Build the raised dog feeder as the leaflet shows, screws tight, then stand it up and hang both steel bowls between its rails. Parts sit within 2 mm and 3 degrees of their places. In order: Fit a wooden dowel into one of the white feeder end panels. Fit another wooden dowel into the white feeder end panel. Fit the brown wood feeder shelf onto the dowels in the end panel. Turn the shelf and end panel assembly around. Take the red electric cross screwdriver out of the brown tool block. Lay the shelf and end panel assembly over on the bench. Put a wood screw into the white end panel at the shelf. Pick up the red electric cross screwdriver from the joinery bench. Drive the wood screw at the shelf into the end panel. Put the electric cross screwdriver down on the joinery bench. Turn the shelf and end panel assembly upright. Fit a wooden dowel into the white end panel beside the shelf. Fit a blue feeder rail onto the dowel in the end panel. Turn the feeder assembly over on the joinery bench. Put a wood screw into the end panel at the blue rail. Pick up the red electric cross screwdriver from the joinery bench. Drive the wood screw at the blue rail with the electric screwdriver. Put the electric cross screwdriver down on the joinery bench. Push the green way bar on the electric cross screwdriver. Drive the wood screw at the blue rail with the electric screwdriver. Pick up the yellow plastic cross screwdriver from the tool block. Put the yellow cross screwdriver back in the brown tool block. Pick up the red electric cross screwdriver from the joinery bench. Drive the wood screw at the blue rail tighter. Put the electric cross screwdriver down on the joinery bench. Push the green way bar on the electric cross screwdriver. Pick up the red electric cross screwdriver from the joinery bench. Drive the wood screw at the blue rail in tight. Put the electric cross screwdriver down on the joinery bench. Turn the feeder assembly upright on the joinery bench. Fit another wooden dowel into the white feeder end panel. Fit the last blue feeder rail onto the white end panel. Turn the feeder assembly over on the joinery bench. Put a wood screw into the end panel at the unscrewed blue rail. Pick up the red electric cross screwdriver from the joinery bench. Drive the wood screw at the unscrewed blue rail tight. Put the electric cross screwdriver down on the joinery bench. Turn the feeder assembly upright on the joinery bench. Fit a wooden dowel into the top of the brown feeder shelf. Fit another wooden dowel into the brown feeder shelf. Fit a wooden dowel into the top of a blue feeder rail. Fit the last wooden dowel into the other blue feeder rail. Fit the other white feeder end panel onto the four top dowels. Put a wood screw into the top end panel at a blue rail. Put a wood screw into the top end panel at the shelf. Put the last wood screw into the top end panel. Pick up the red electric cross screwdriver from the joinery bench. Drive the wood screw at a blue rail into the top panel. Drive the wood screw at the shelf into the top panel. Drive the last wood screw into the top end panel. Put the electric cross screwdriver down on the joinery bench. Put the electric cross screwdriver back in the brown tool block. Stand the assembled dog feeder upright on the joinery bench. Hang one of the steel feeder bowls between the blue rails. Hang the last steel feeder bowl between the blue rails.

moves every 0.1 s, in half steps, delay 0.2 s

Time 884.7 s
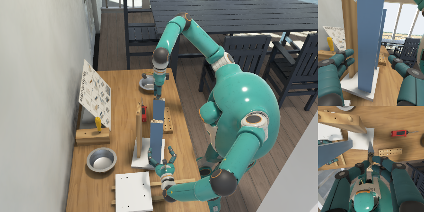C543 R505723513497600502493498600005t500488645i512511647m488509646e534657581 L509769460481498598598496519080t500549645i512452647m488453646e562711383

Rt500482501i500519500m500521501
Rt500486500
hold
hold
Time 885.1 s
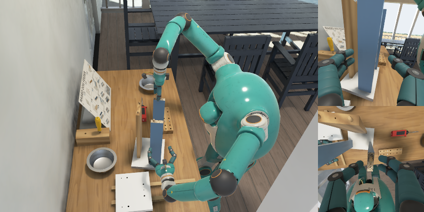C543 R505723513497600502493498600044t500469646i512530647m488529647e534657581 L509769460481498598598496519080t500549645i512452647m488453646e562711383

hold
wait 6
R497504500500506500500
R494512499499512498500
R493526498498516497500
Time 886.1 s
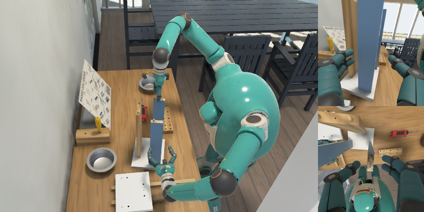C543 R505723513497600502493498600050t500466645i512533647m488533647e534657581 L509769460481498598598496519080t500549645i512452647m488453646e562711383

R493540500496516495500
R494554499498512497500
R497564500
R500564500e489514498
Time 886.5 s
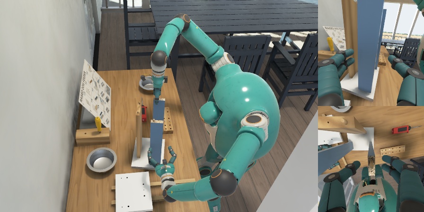C543 R503729512500600500505500600050t500466645i512533647m488533647e531660581 L509769460481498598598496519080t500549645i512452647m488453646e562711383

R500556500
R502540499
R500526500
R500514500
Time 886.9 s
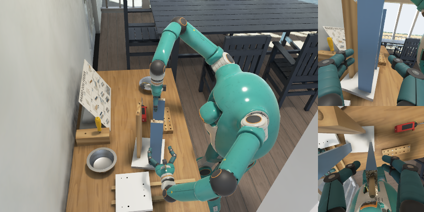C543 R503741512500600500506500600050t500466645i512533647m488533647e529663580 L509769460481498598598496519080t500549645i512452647m488453646e562711383

hold
hold
hold
hold
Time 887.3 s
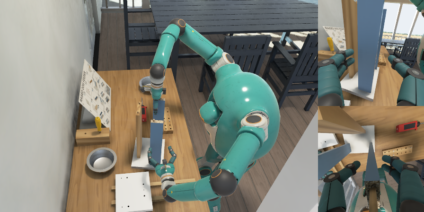C543 R503745512500600500506500600050t500466645i512533647m488533647e528664579 L509769460481498598598496519080t500549645i512452647m488453646e562711383

hold
R498502501
R498504501
R500508500
R501510502
R501514502
R498516501
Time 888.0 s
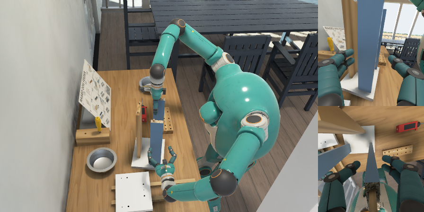C543 R503745512500600500506500600050t500466645i512533647m488533647e527665579 L509769460481498598598496519080t500549645i512452647m488453646e562711383

R500520500
R501522502
R501524502
R500528503
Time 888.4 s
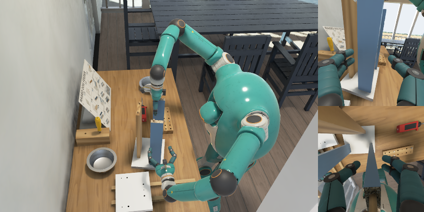C543 R503747512500600500506500600050t500466645i512533647m488533647e527665579 L509769460481498598598496519080t500549645i512452647m488453646e562711383

R500530503
R501532504
R501536504
R501538504
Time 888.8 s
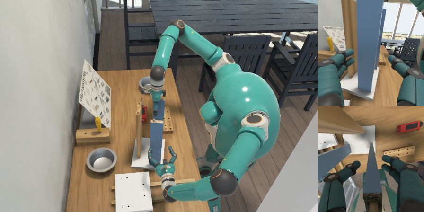C543 R503748512499600499506501600050t500466645i512533647m488533647e526666579 L510769460481498598598496519080t500549645i512452647m488453646e562711383

R501540504
R501542504
hold
R497500500500500500500 L497502500
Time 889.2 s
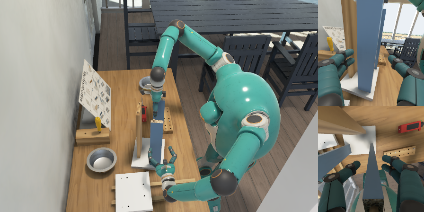C543 R503749512499600499506501600050t500466645i512533647m488533647e526667579 L510769460481498598598496519080t500549645i512452647m488453646e562711383

hold
hold
hold
hold
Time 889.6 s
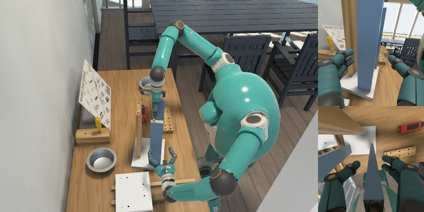C543 R502749512499600499506501600050t500466645i512533647m488533647e526667580 L509770460481498598598496519080t500549645i512452647m488453646e562712383

R500486500
R501464502
R501430502502500499500
R502404503
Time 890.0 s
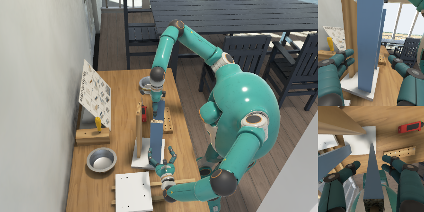C543 R502748512499600499506501600050t500466645i512533647m488533647e526666580 L509769460481498598598496519080t500549645i512452647m488453646e562711383

R504394502e527464500
R502398503500502497500e529464499
R501426502
R501456502502500499500
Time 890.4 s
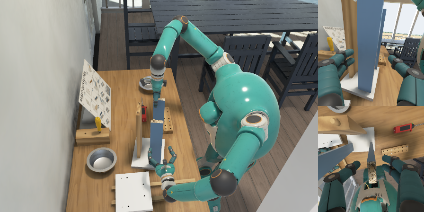C543 R503729512499600499506501600050t500466645i512533647m488533647e531660581 L509769460481498598598496519080t500549645i512452647m488453646e562711383

R500482500
hold
hold
hold
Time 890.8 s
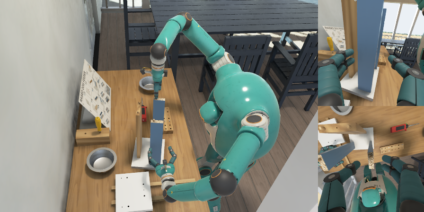C543 R503718513500600500507500600050t500466645i512533647m488533647e534656581 L509769460481498598598496519080t500549645i512452647m488453646e562711383

hold
hold
R498504501
hold
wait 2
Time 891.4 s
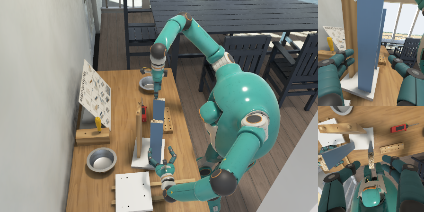C543 R503718513500600500507500600050t500466645i512533647m488533647e534656581 L509769460481498598598496519080t500549645i512452647m488453646e562711383

R500496500499500498500t500508500i500491500m500491500 L499496496502500506500t500491500i500508500m500509500
R501490502495500496500t500512500i500488500m500488500 L500490490506502515500t500487500i500512500m500513500
R504482505491500494500t500512500i500487500m500488500 L501480482510504527500i500512500m500512500
R505476506488500494500t500509500m500492500 L501472477514504539500t500489500i500511500m500510500
R506472505485500493500t500510497i500492498m500492498 L500468473516504545500t500491499i500507499m500507499
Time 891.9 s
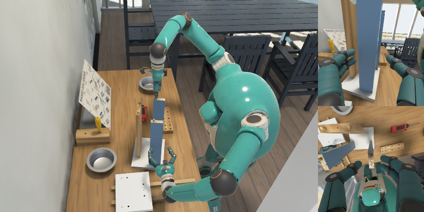C543 R503717513501600499507501600037t500472645i512527647m488527647e534657582 L509768459481495598598501519067t500542645i512458647m488459646e562712383

R506472505484500492500t500502500i500496500m500497500 L501468472517506547500t500498500i500503500m500502500
R506470508486500491500t500507498i500493498m500494498 L502466469518506549500t500493499i500506499m500505500
R506470508487500492500t500518492i500484494m500485494 L500466470518506549500t500481495i500516497m500515497
R506472505485500493500t500503499i500497499m500497499 L500466473517506547500t500495500i500504500m500503500
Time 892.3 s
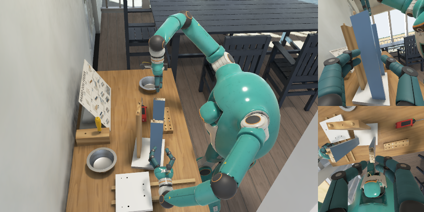C543 R505711514506599488507511599017t500483644i512517646m488517646e535657587 L510761454489480597594530517046t500532645i512468646m488469646e563717382

R505476506487500492500t500510496i500491497m500491497 L501468474516506543500t500506502i500496501m500497501e484514512
R504480505490500493500t500489506i500508504m500507504 L500476480512504533500m500492502
R502488503495500496500t500491504i500507503 L499486488508502521500t500507501
R501494502497500500500 L501492494
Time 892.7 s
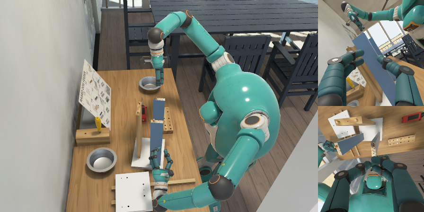C543 R506705515512597478508521597000t500492641i512509644m488509643e536659592 L510753447503466594579559518033t500525644i512475646m488474646e561721384

hold
L500500500
hold
B501500500
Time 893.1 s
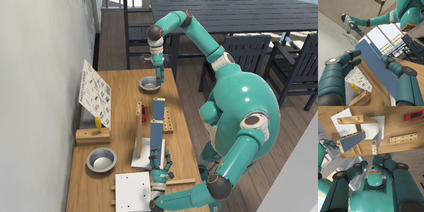C543 R507703515513596475508524597014t500484645i512515646m488515647e536659594 L511751446507464593573565520045t500531645i512470647m488470647e560721385

B509499504
B523497510
L493502500500500500500 B539495517
B550494522
B553494523
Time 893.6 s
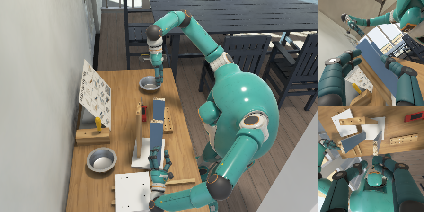C543 R502702513513596476506524597015t500483645i512515646m488515647e525659592 L507751444506464593572566521045t500532645i512470647m488470647e555721383

B548494521
R509494498 B538495516
L507498500 B522497510
hold
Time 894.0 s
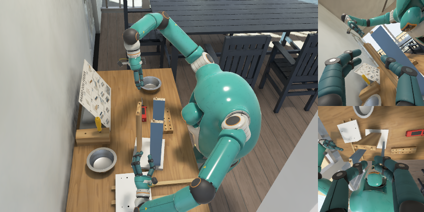C543 R479704506515596477501523597015t500483645i512515646m488515647e504659587 L489751437500464593571565526045t500532645i512470647m488470647e544722380

hold
hold
hold
hold
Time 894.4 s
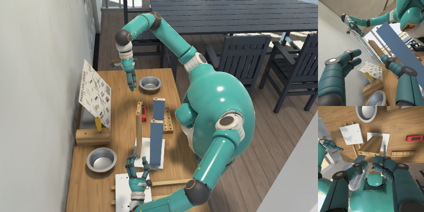C543 R475703504516596477499524597015t500483645i512515646m488515647e497659585 L485751435499464593571565527045t500532645i512470647m488470647e541722379

hold
hold
hold
hold
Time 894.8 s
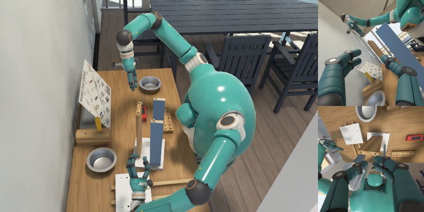C543 R475703504516596477499524597015t500483645i512515646m488515647e497659585 L485751435498464593571565527045t500532645i512470647m488470647e541722379

hold
R494506495498500501500 L498502501499500508500
R489514485497498502500 L500504500497498520500
R481526477494496502500 L498510501498496534500
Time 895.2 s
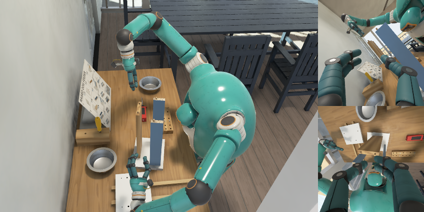C543 R475703504515596477499524597015t500483645i512515646m488515647e497659585 L485751435499464593570566527045t500532645i512470647m488470647e541722380

R472534469490496503500 L497512500497494547500
R467540462488496504500 L496514501496494555500
R467540462489496505500 L496512501494494556500
R467540462489496505500 L498514501494494556500
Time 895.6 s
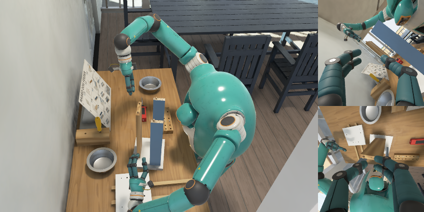C543 R471708499515595473496528596015t500483645i512515646m488515647e494662583 L485753435504466594552581527045t500532645i512470647m488470647e539724381

R466542460489496505500 L498514501495494558500e489506508
R466544460489496505500 L498514501496494555500e489504508
R467542462489496505500 L497514502496494555500
R467540462488496507500 L498512501494494556500
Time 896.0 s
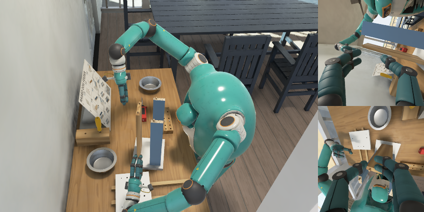C543 R464717491512593466492535593015t500483645i512515646m488515647e489667578 L485756436513474596512596525045t500532645i512470647m488470647e537727383

R467544462486496505500 L498514501495494558500
R467542462488496504500 L498512501495492558500
R466540463489496505500 L498514501494492556500
R466542460489496505500e485528473 L500514500494494556500
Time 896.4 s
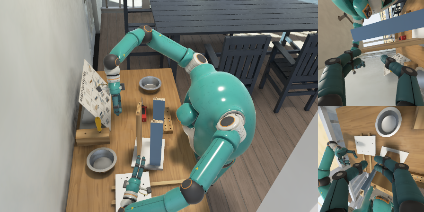C543 R456726482510590458488543589015t500483645i512515646m488515647e484674574 L485759436518484597470593521045t500532645i512470647m488470647e536728384

R466542460489496505500 L500514500494494556500
R467542462489496505500 L498512501494494556500e511490492
R467542462488496507500 L498512501495494558500e515490489
R466540460486496505500 L498512501495494558500e518492487
